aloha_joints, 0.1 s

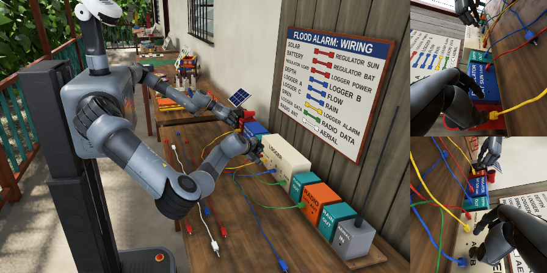R joints 44 44 -67 104 13 -30 6, 621 9 920, 66 1 -75, 21 96 19, 12, tips 16 26 124, 25 66 124, 6 43 74, -13 40 66. L joints 3 85 -35 103 -12 4 39, 578 368 919, 63 19 -75, -48 86 -18, 12, tips 16 -26 123, 25 -66 125, 6 -43 74, -13 -40 66. Torso joints 676. Base. Camera 289 -891 1499, 10 89 -45, 99 -12 -1
[0.055, 1.481, -0.613, 1.805, -0.207, 0.075, 0.676, 0.13, 0.016, -0.026, 0.123, 0.025, -0.066, 0.125, 0.006, -0.043, 0.074, -0.013, -0.040, 0.066, 0.768, 0.772, -1.166, 1.811, 0.235, -0.530, 0.105, 0.12, 0.016, 0.026, 0.124, 0.025, 0.066, 0.124, 0.006, 0.043, 0.074, -0.013, 0.040, 0.066, 0.676, 0.000, 0.000, 0.000]

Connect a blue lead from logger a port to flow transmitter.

[0.014, 1.460, -0.601, 1.924, -0.216, -0.173, 0.725, 0.13, 0.016, -0.026, 0.123, 0.026, -0.067, 0.125, 0.006, -0.044, 0.074, -0.013, -0.041, 0.066, 0.632, 0.801, -1.075, 1.879, 0.081, -0.654, 0.203, 0.12, 0.016, 0.026, 0.124, 0.025, 0.066, 0.124, 0.006, 0.043, 0.075, -0.013, 0.041, 0.066, 0.676, 0.000, 0.000, 0.000]
